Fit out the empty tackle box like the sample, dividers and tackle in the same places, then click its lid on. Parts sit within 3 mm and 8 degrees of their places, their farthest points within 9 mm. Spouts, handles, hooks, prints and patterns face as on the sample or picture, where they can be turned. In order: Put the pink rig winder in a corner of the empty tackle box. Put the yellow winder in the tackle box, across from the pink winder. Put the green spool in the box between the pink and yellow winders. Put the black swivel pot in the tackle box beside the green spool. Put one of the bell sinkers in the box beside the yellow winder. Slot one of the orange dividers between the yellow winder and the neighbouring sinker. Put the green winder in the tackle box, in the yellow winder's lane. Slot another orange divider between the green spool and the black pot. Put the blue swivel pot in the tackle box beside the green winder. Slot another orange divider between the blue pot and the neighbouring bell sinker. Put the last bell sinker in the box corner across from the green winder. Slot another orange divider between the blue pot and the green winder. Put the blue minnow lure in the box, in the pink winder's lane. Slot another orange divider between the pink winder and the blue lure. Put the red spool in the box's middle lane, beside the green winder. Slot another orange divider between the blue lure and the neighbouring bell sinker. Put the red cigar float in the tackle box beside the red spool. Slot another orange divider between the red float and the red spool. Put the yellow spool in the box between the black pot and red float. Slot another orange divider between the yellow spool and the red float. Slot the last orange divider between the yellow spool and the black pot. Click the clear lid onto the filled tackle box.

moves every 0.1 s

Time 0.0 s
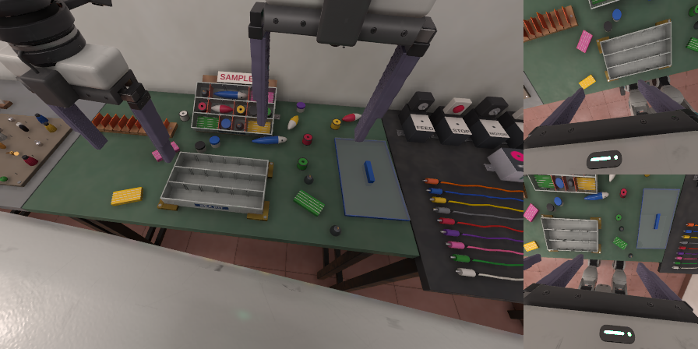C556 R513554312500600500597500477128e582499283 L438574318500600500597500477128e375497279

hold
hold
L499500501500499500500
L497499502500498499500
L495498503501498499500
L493498504501497499500e495502493
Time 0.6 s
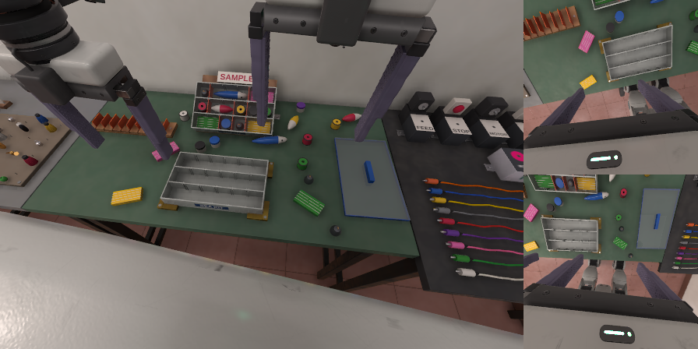C556 R513554312500600500597500477128e582499283 L437573319501600501598499480128e373498278

L492498505501495498500e495502491
L490498505501494497500e494505490
L489498506501494497500e491508489
L488498506501493496500e492509489
L487498507500493496500e491511489
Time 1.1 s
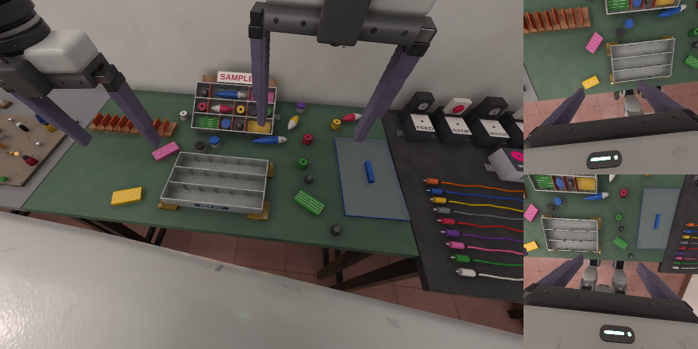C556 R513554312500600500597500477128e582499283 L431572322507600503599493491128e369502272

L487499507500493495500e491513489
L488501506500493495500e490515489
L489501506500493494500e490517489
L490503507500493493500e491519490
L493504506499493493500
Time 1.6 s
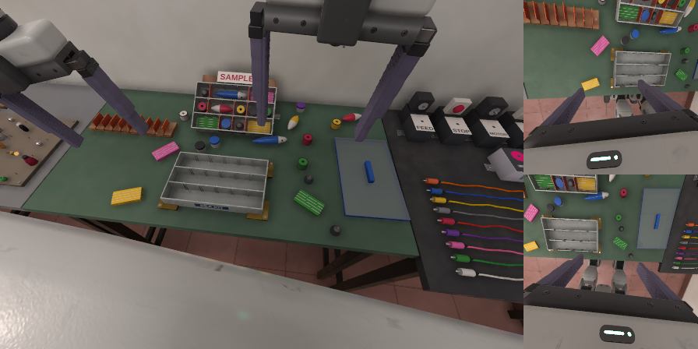C556 R513554312500600500597500477128e582499283 L425573326520598504598480506128e363511266

L495506506499494493500
L498507506499496492500e495525499
L502508507498497492500e496525502
L505509507498498492500e498525506
L509509508498499492500e499525509
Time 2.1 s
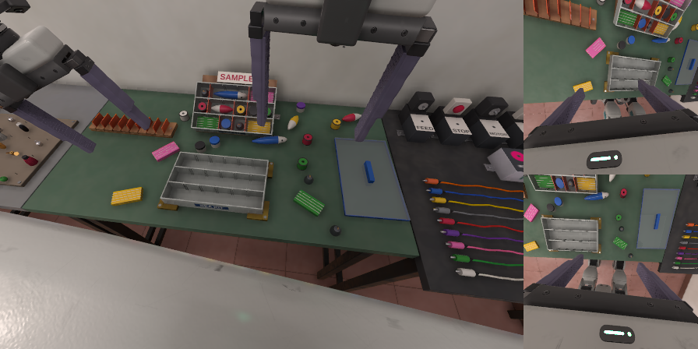C556 R513554312500600500597500477128e582499283 L426577330535594502593465513128e361526266

L513509508498501493500
L516509508497503494500e503524517
Re500498500 L518508509498504495500e506521520
L521507509498504496500e508516522
L522505509498505497500e509512523
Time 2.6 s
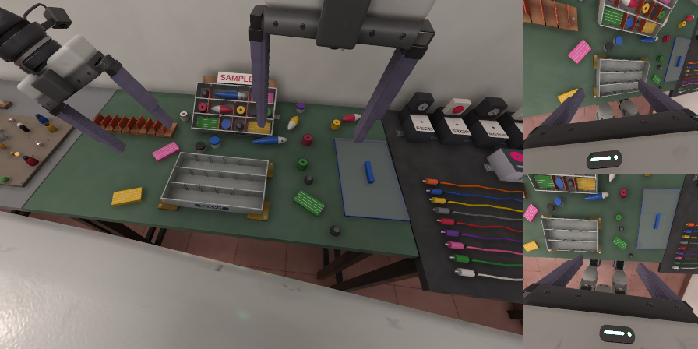C556 R513555312500600500597500477128e582499283 L436582335545589495589456509128e364538276

L523503509499507498500e512507526
L523502509500507500500e513503526
L522501509500507502500e514499526
L520500508500508503500e515494526
L517499509501508504500e516492525
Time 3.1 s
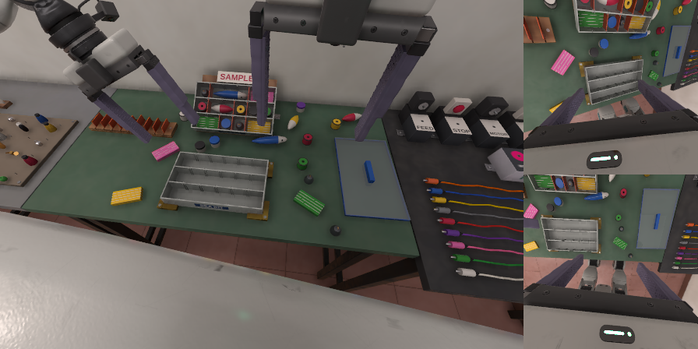C556 R513554312500600500597500477128e582498283 L448582339541590488591458496128e371538291

L515497509502507505500e515488522
L513496509502506506500e515484521
Re501500500 L510495510503505507500e515483518
Re500500500 L506494510503505508500e515482516
L503493510503504509500e515480514
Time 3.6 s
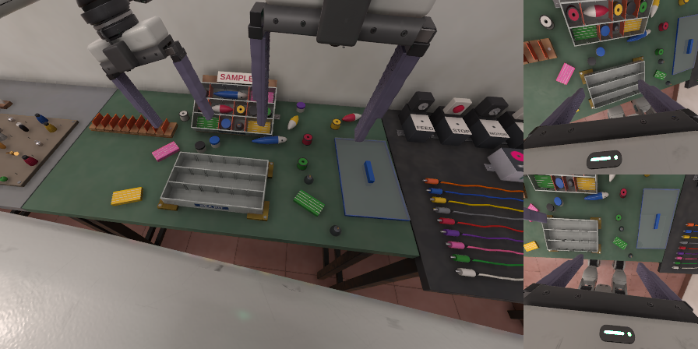C556 R513554312500600500597500477128e582498283 L453580345527596488595472484128e380530302

L501492511504504509500e513480511
L499491511504503508500e512478508
L498491510504502508500e511479506
L496491509504502508500e511481505
L495491509504501507500e509482503
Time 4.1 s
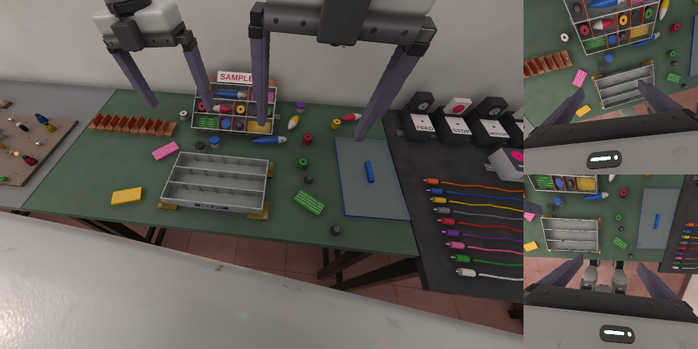C556 R513554312500600500597500477128e582498283 L452575350510599494597489477128e387518306

L495491508503500506500e508484502
L495492507503500506500e508485502
L496493506503500505500e506488501
L496494505502500504500e505492501
L496496504501500503500e503492499
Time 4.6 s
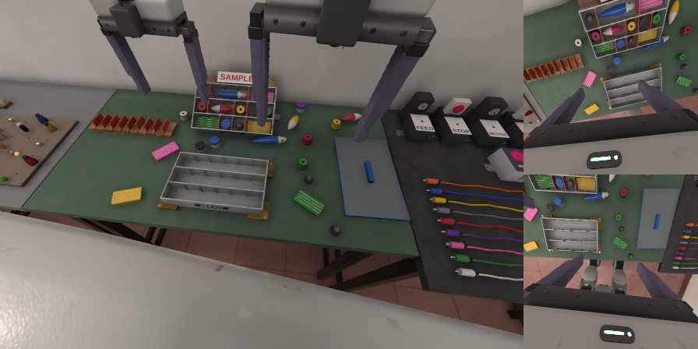C556 R513555312500600500597500477128e582499283 L450571354501600499597498477128e391511307

L498497502e502496500
L500498501501500500500e500499500
hold
hold
hold
B500500502
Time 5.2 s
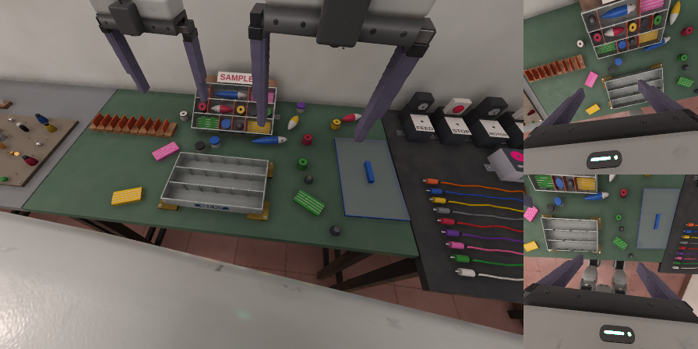C556 R513555312500600500597500477128e582499283 L449571354500600500597500477128e391510307

B500500508
B500500516
B500500524
R499500500 L499500500 B500500532
B500500538
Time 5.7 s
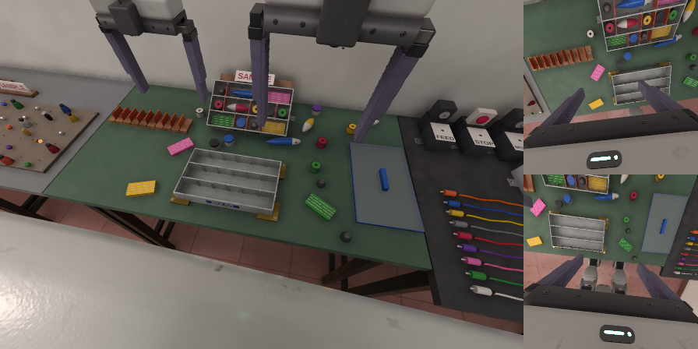C556 R513555312500600500597500477128e583499282 L449571354500600500597500477128e392510308

B500500544
B500500551
L499500500 B500500557
R499500500 B500500562
B500500566
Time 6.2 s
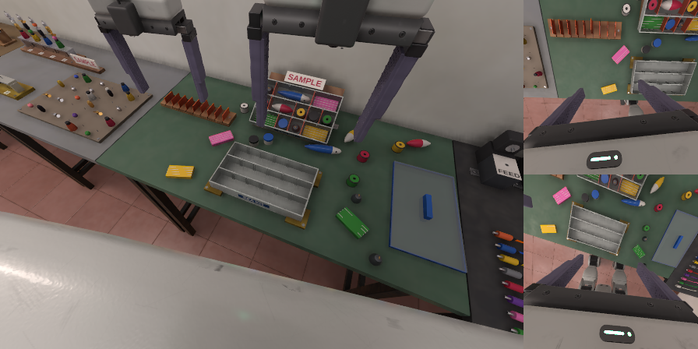C556 R513555312500600500597500477128e582499283 L449571354500600500597500477128e391510307

L500500499 B500500570
B500500574
B500500577
B500500579
B500500580
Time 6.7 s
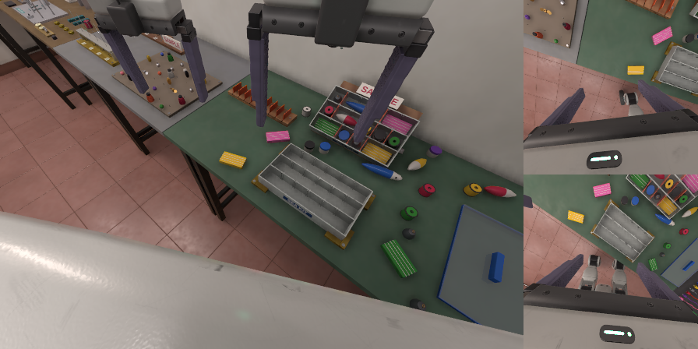C556 R513555312500600500597500477128e584499280 L449571354501600500597499477128e394510310

B500500580
B500500580
B500500580
B500500578
B500500576
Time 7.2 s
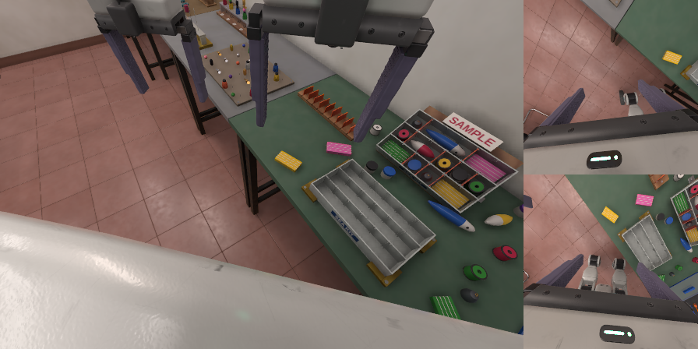C556 R513555312500600500597500477128e583499281 L449571354501600500597499477128e393510309

B500500573
B500500569
B500500565
B500500560
B500500555
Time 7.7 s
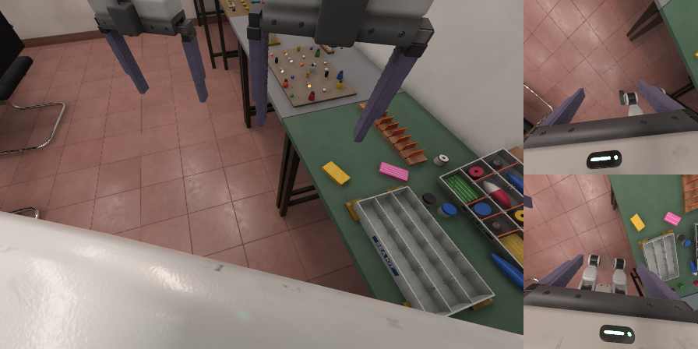C556 R513555312500600500597500477128e583499281 L449571354501600500597499477128e393510309

B500500549
B500500543
B500500536
R501500500 L501500500 B500500529
B500500521
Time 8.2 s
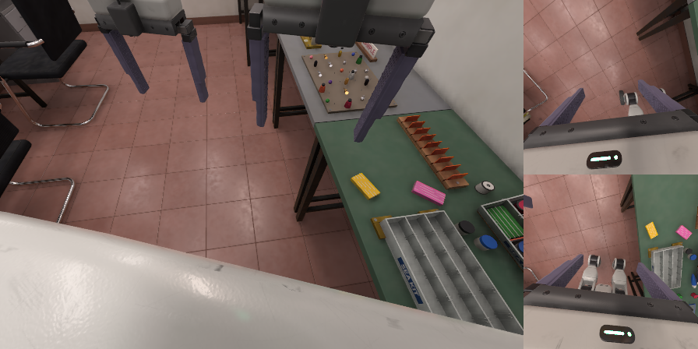C556 R513555312500600500597500477128e582499283 L449571354501600500597499477128e392510307

L501500501 B500500514
R501500500 L501500501 B500500507
B505500502
B518500499
B533500499
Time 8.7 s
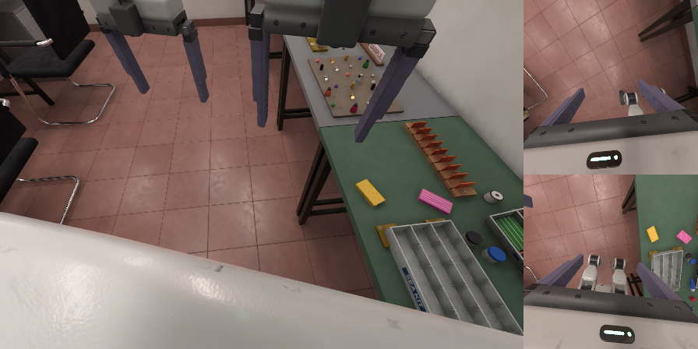C556 R513554312500600501597500477128e582499282 L450570355501600501597500477128e391510306

B545500500
B552500500
B555500500
B551500499
B543500499
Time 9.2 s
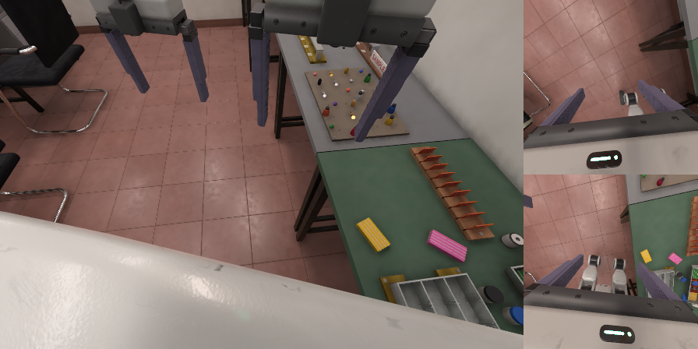C556 R513555312500600500597500477128e581499280 L449571354500600500597500477128e391510304

B530500500
B515500500
B503500498
B498500492
B498500484
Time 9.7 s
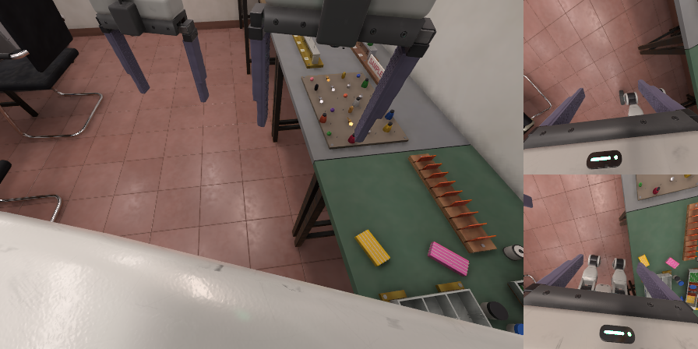C556 R513555312500600500597500477128e582499284 L449571355500600500597500477128e391510307

B500500475
L501500501 B501500467
R501500500 B501500460
L501500500 B500500454
L501500500 B500500447
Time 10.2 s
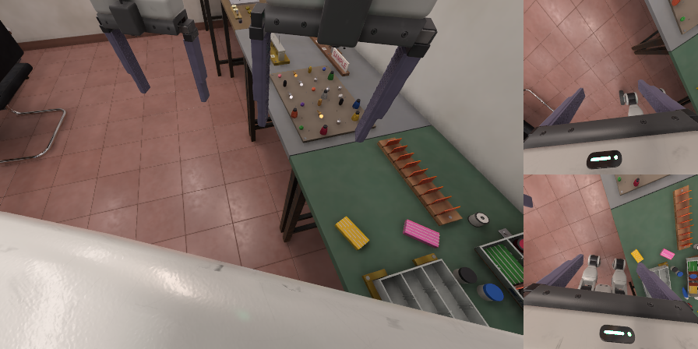C556 R514555312500600500597500477128e581499285 L450571355500600500597500477128e390510305

B500500441
L501500500 B500500436
B500500432
B500500428
B500500424
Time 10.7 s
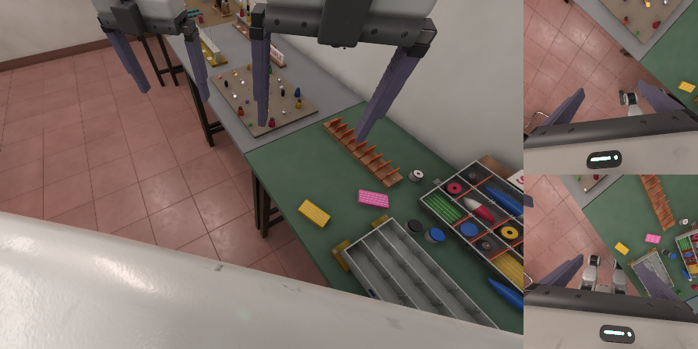C556 R514555312500600500597500477128e580499286 L450571355500600500597500477128e389510304

R501500500 B500500422
B500500421
B500500420
B500500420
B500500421
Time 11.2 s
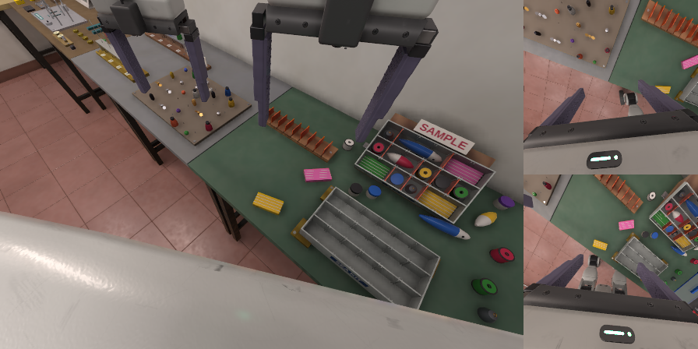C556 R514555312500600500597500477128e580499286 L450571355500600500597500477128e389510304

B500500423
B500500426
B500500429
B500500433
B500500439
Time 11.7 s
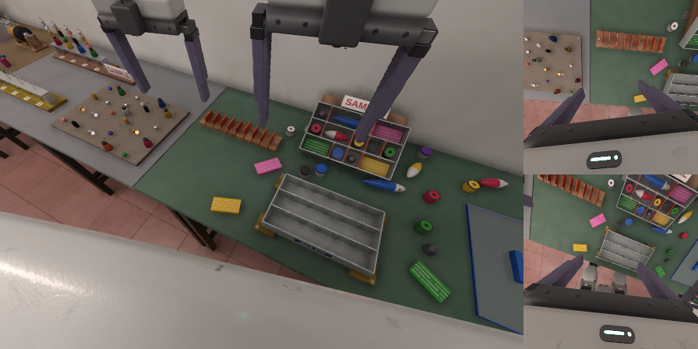C556 R514555312500600500597500477128e581499285 L450571355500600500597500477128e390510305

B500500444
B500500450
R499500500 B500500457
L499500500 B500500464
B500500471
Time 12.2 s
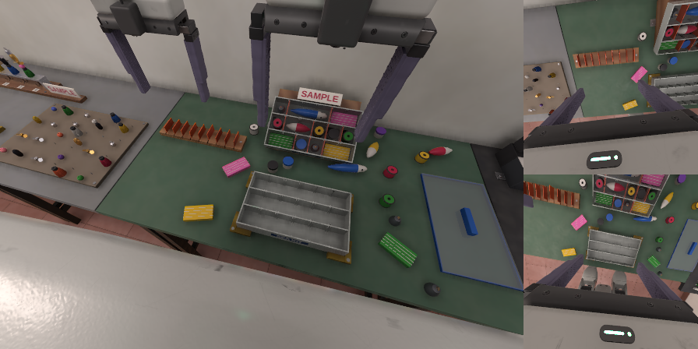C556 R513555312500600500597500477128e582499283 L450571355500600500597500477128e392510307

B500500479
B500500488
R499500500 L499500499 B500500495
L499500499500500500500
hold
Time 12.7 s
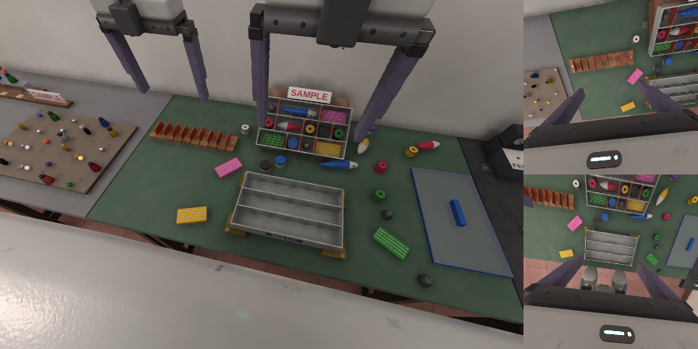C556 R513555312500600500597500477128e582499283 L449571354500600500597500477128e391510307

hold
hold
R494500504501497500460
R486501510503493499460
R474503518506488499460
R465506524508483499500
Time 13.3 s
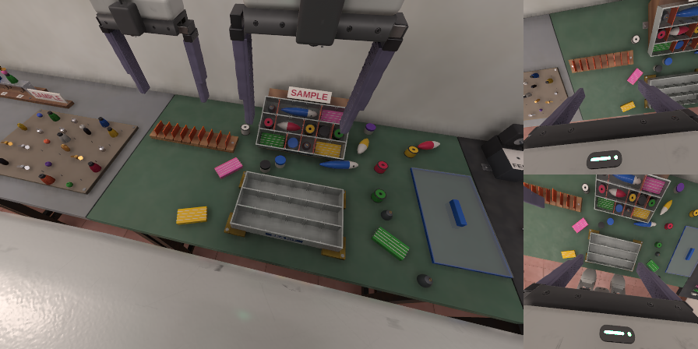C556 R507555316501600505599500488128e576499286 L450571354500600500597500477128e391510307

R460511527510480500500
R459517528511480501478
R462523528510481502500
R464530526509482503500
R468536522508484503500
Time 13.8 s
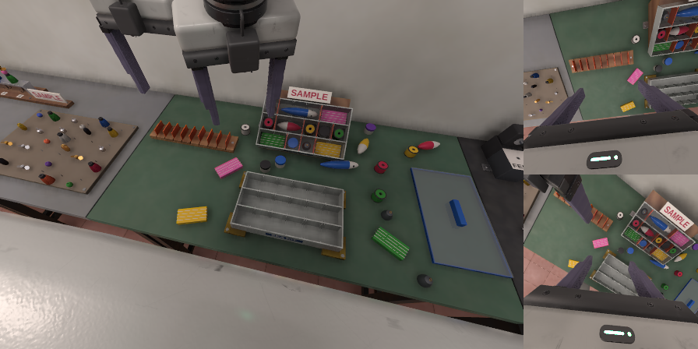C556 R486566331495598521597500524087e560506292 L450571354500600500597500477128e391510307

R473541519508486503500e489521508
R479546516507487503500e493522507
R483549512505489503500
R488551509504491503500
R491552506504492502500
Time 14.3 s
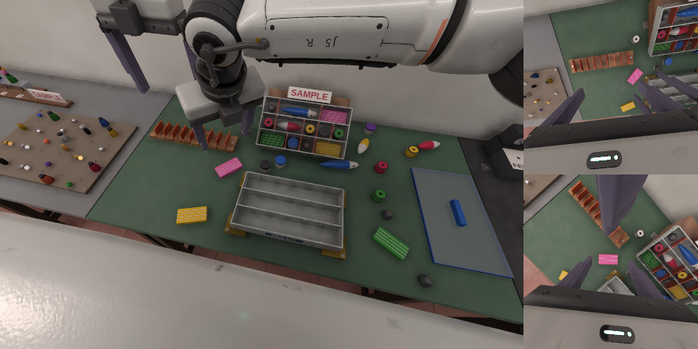C556 R475592340485595529589500546087e556519296 L450570354500600500597500477128e391510307

R494548503503493502500
R497541502502495502500
R499531501502497501500
R500521500502498501500
R500511500
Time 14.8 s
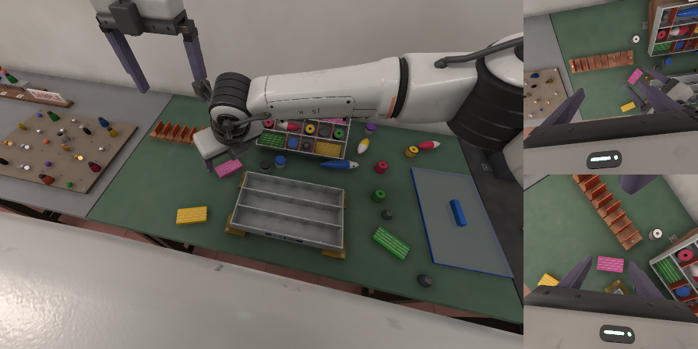C556 R473612341480593532584500554087e556531297 L450570354500600500597500477128e391510307

R501505501
hold
hold
hold
R500503500500499500500
R499506501
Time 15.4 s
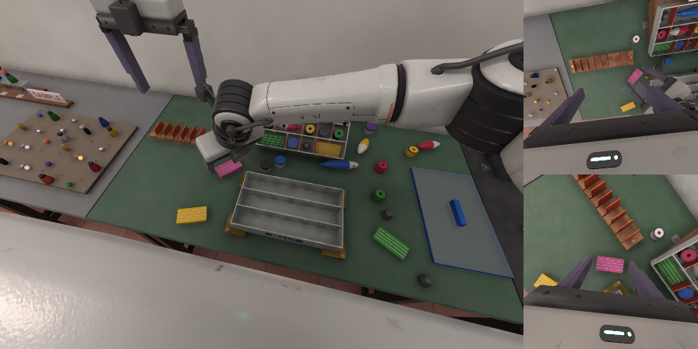C556 R473614341479593532584500554087e556532297 L450570354500600500597500477128e391510307

R500510501
R500511500
R500509500
R500506500
hold
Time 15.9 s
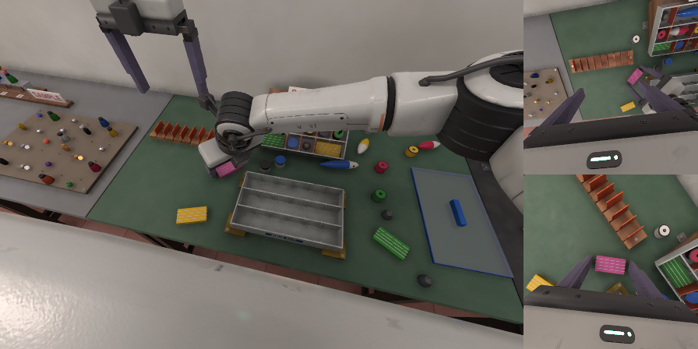C556 R473619341479593532584500555087e555534297 L450570354500600500597500477128e391510307

hold
R500500500500500500481
hold
hold
hold
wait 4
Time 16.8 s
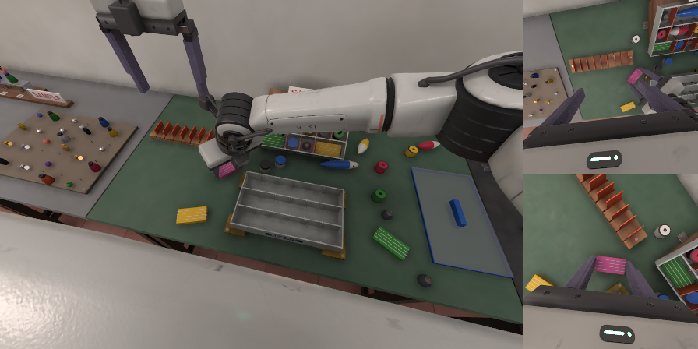C556 R473619341479593532584500555070e555534297 L450570354500600500597500477128e391510307

R500494500
R501487500 L500500499500500500460
R504482498500502500500 L500500492499499500460
R509479496499505500500 L501500484498497501460
R522478491499509500500 L503502470497495501469
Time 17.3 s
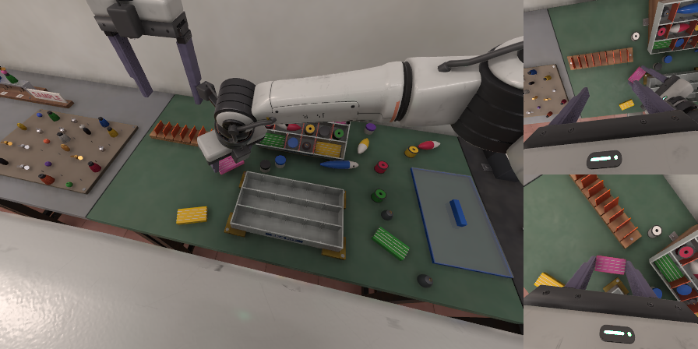C556 R475611340480593532586500551070e558530297 L450571351500600499598500479096e391510306

R534480486500513500500 L505504458495493501500
R541486483500515499500 L505508451494491500500e488501490
R544493482500517499500 L505512449494491500500
R545498482500517500500 L505518451494491500500
R545499482499517500500 L505525453494492500500
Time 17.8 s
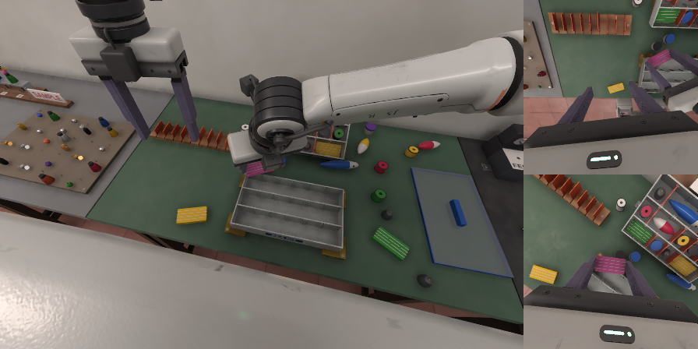C556 R497605331490592537597500525070e575522294 L452576325500599490600500495087e384512301

R545500481499517499500 L504532458494493500500
R545501481499517499500 L503537464495493500500e494512498
R545501482499517500500 L503543472496494500500e497513501
R544501482500517500500 L502547479496496500500e500515504
R539501484500515499500 L501545486497497499500e501515504
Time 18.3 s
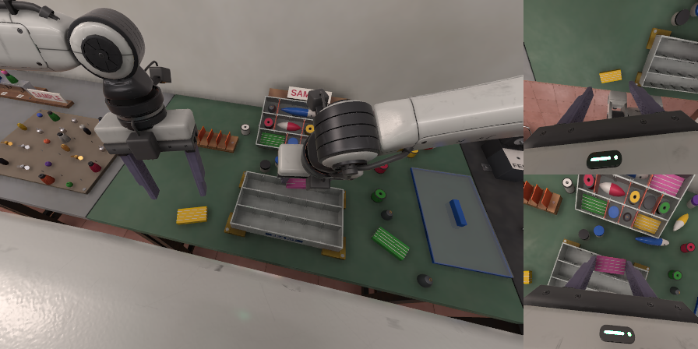C556 R522605320502593538600501492070e591519286 L454598306501598481600501507087e381520301

R532502487499513499500 L501540492498497499500
R522506491499509499500 L500530497
R513508495500505499500 L500520500500499500500
R505506497 L500511500
R501504499 L500505500
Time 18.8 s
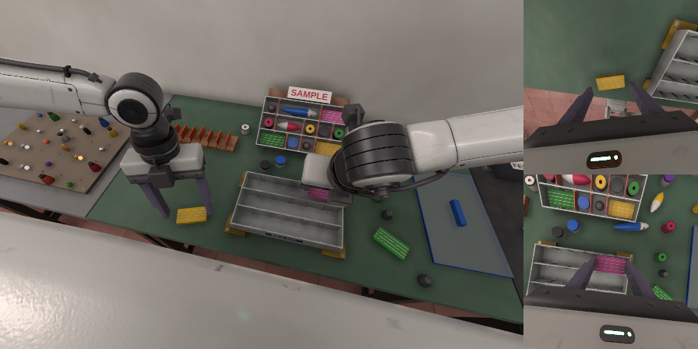C556 R532607316509593537597500477070e597521282 L454613304502598479599500510087e382525303

R500502500499500500500
hold
hold
hold
R500503501 L501503501
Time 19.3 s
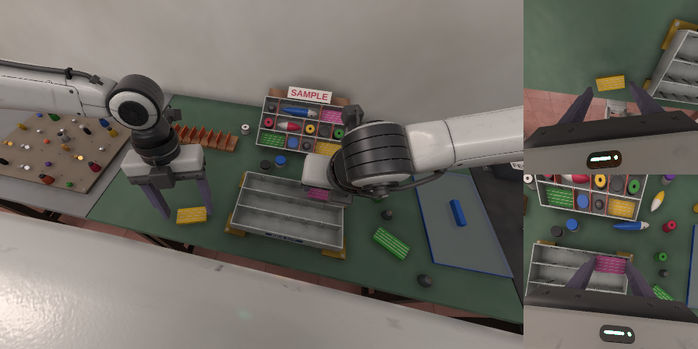C556 R532608316509593536597500477070e597521282 L454614304502598479599500510087e382525303

R500506501 L501507501
R500508501 L500510500
R500509501501500500500 L500511500
R500512500 L500509500
R500514499 L500506500
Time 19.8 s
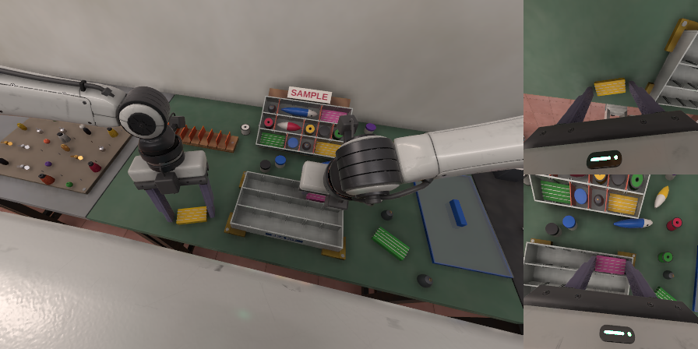C556 R532613316509593537597500477070e597524283 L454619304502598479599500510087e384527305

R500513500
R500511500 L500501500
R501508500
hold
R500501500
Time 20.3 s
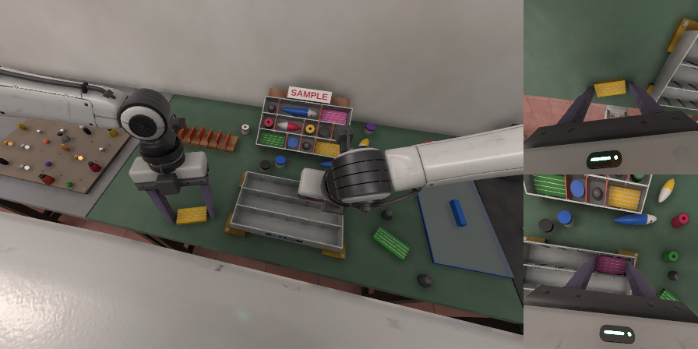C556 R533618316509593537597500477070e596527284 L454619304502598479599500510087e384528305

R500500500500500500503 L500500500500500500481
R500500500
hold
hold
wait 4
R500493500
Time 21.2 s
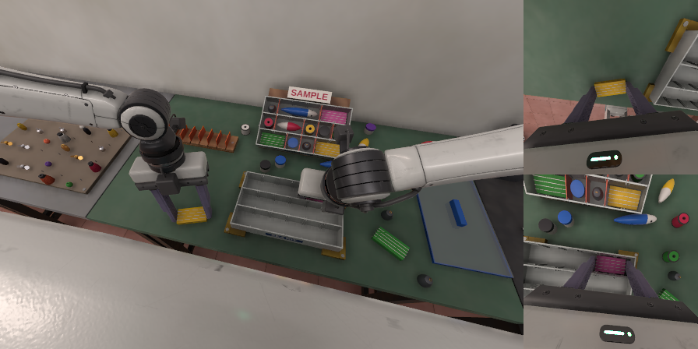C556 R533618316509593537597500477073e596527284 L454619304502598479599500510070e384528305

R498487500
R487489503
R475495506
R463498508
R458500509e461501519
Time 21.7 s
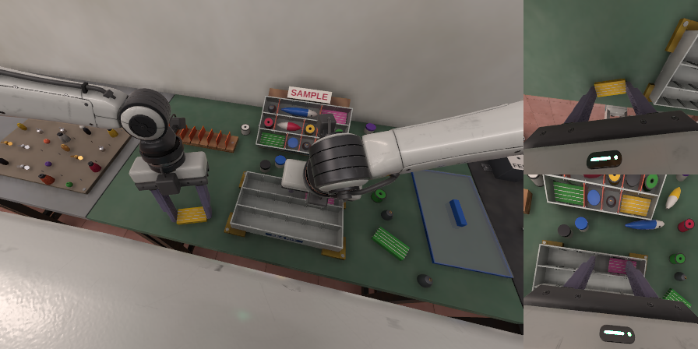C556 R522613318509593536597500477073e587526289 L454619304502598479599500510070e384528305

R466501508
R478503505
R490506502
R497508501
R500508500
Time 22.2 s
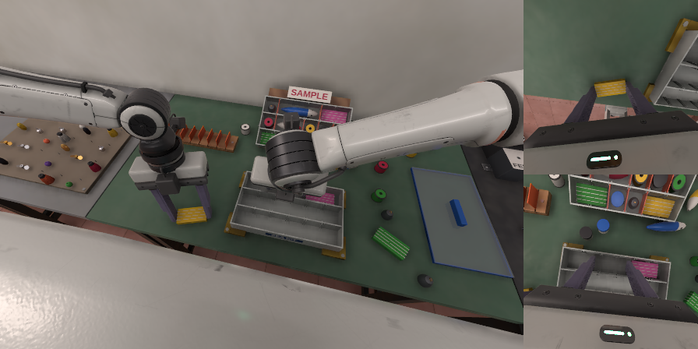C556 R512616321509593537597500477073e576528294 L454619304502598479599500510070e384527305

R501507500
R502504500
R504501500
R506500499
R506500498
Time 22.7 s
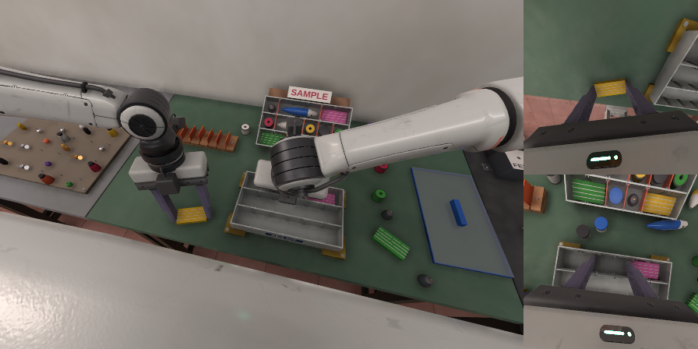C556 R513618321509593537597500477073e578529293 L454619304502598479599500510070e384527305

R505500498
hold
hold
R499499501 L500499500
R499495501 L500494500
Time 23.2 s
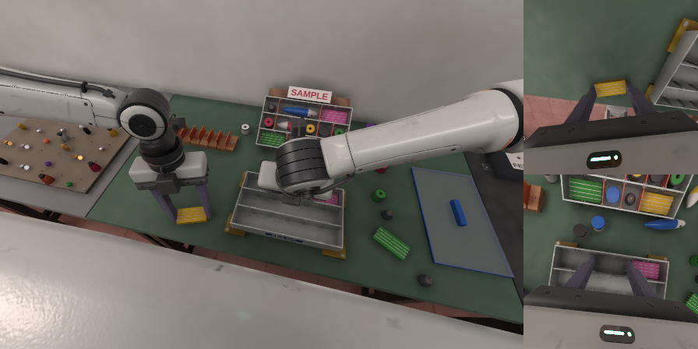C556 R514617320509593537597500477073e579528293 L454619304502598479599500510070e384527305

R499489500 L501487500
R500481500 L506481499500501499500
R504475499499500500500 L513477497500502500500
R519478499496500501500 L528477496500504500500e524484518
R537487498493500502473 L543481493500506500500
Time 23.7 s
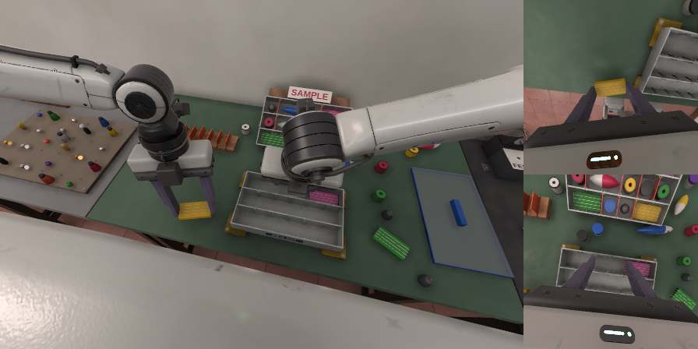C556 R518607320508594534597500477073e584522290 L461609303502598480600500507070e389522308

R548494497491500502500 L550488492500507500500
R551499496490500502500 L552494491499507500500
R551500497490500502500 L552498491499506500500e557497524
R553500497490500502500 L553499491500506499500e556498518
R553500497489500502500 L553500491500507499500e555501513
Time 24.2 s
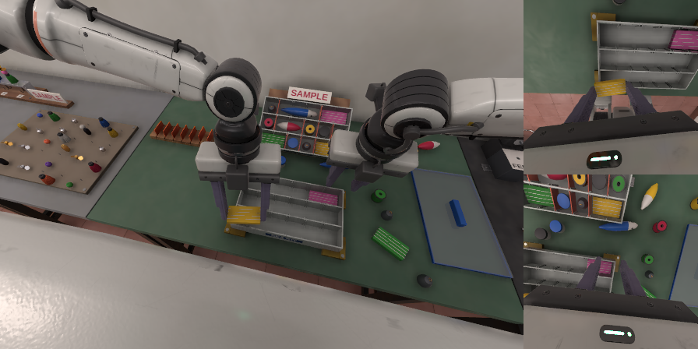C556 R546606318503599517597501477046e608522273 L490606298498598479600501494070e419519322

R551501497490500502500 L552500491500507499500e555503508
R546504497491500501500 L552500492500507499500e555502503
R539507497492500501500 L552500491500507499500
R526511498495500501500 L548501492500506499500
R514513499497500500500 L541502494501505499500
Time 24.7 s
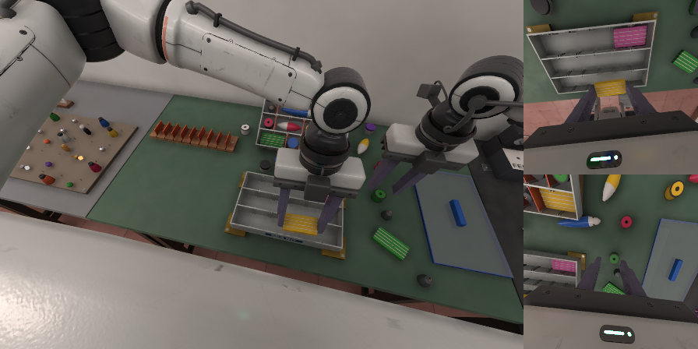C556 R569609316499600501597501477046e618525261 L518606293495598479598501481070e450522323

R505509500 L528505496501504499500
R501504500 L516508498
L507507499
L502504500
R499500501
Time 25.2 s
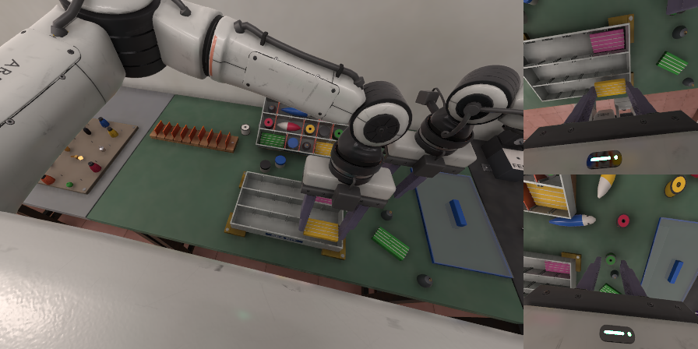C556 R570612316500600500597500477046e618526261 L527609291495598480597500477070e459525321

hold
R500500500
hold
R500501500 L500500500
R500505501 L500503500
R500510502 L500506500500501500500
